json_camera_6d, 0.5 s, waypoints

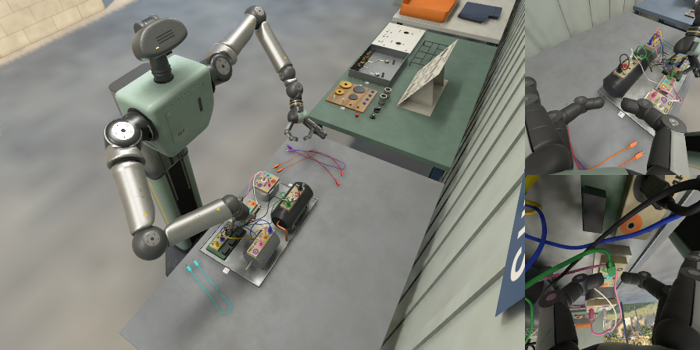R -88 169 1435, 10 23 97, -96 -23 15, 22, tips 0 -21 129, 23 101 131, 0 19 130, -23 103 129. L 167 -149 1455, 10 98 -17, -99 10 -1, 22, tips 0 21 129, 23 -102 129, 0 -19 131, -23 -103 129. Base. Camera 1247, -4 -66 -75
{"right": {"position": [-0.088, 0.169, 1.435], "rotation": [-0.256, 0.945, -0.204, -0.962, -0.228, 0.151], "gripper": 0.022, "thumb": [0.000, -0.021, 0.129], "index": [0.023, 0.101, 0.131], "middle": [0.000, 0.019, 0.130], "ring": [-0.023, 0.103, 0.129]}, "left": {"position": [0.167, -0.149, 1.455], "rotation": [-0.011, -0.165, -0.986, -0.995, 0.103, -0.006], "gripper": 0.022, "thumb": [0.000, 0.021, 0.129], "index": [0.023, -0.102, 0.129], "middle": [0.000, -0.019, 0.131], "ring": [-0.023, -0.103, 0.129]}, "base": [0.000, 0.000, 0.000]}

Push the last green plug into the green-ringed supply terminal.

{"right": {"position": [-0.088, 0.175, 1.442], "rotation": [-0.292, 0.940, -0.179, -0.950, -0.262, 0.173], "gripper": 0.022, "thumb": [0.000, -0.020, 0.129], "index": [0.023, 0.104, 0.128], "middle": [0.000, 0.019, 0.130], "ring": [-0.023, 0.103, 0.128]}, "left": {"position": [0.167, -0.149, 1.455], "rotation": [-0.011, -0.165, -0.986, -0.995, 0.103, -0.006], "gripper": 0.021, "thumb": [0.000, 0.021, 0.129], "index": [0.023, -0.102, 0.129], "middle": [0.000, -0.019, 0.131], "ring": [-0.023, -0.102, 0.129]}, "base": [0.000, 0.000, 0.000]}
